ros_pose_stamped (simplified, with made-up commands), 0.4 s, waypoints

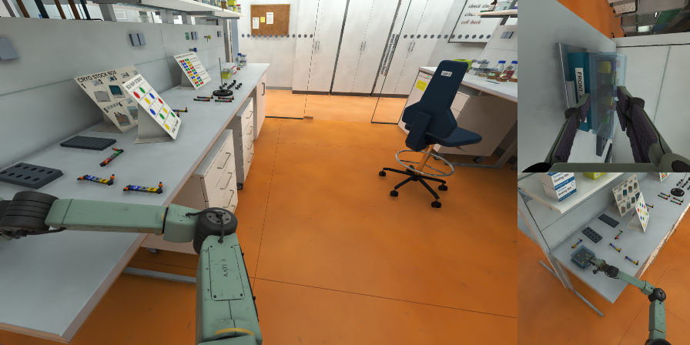R 784 483 70, 47 81 -34, 17 29 94, 42. Base. Camera 238 -32 453, 76 -30 -57, -36 -93 0
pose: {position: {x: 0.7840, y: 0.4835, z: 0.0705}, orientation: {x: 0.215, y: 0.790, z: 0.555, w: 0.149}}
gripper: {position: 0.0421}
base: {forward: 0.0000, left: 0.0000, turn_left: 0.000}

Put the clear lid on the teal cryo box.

pose: {position: {x: 0.7840, y: 0.4835, z: 0.0664}, orientation: {x: 0.210, y: 0.793, z: 0.552, w: 0.149}}
gripper: {position: 0.0327}
base: {forward: -0.0005, left: 0.0002, turn_left: -0.001}
